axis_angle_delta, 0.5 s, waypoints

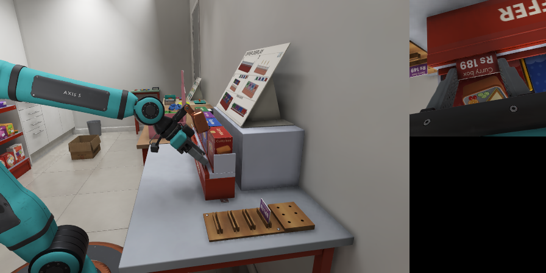R 499 146 117, 69 15 -71, -22 98 0, 59. Camera 563 -544 399, -8 95 -29, 100 7 -2

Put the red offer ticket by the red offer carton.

position: 0.0 0.1 -0.1; rotation: 0.56 0.80 -0.22 0.2; gripper: 7.3
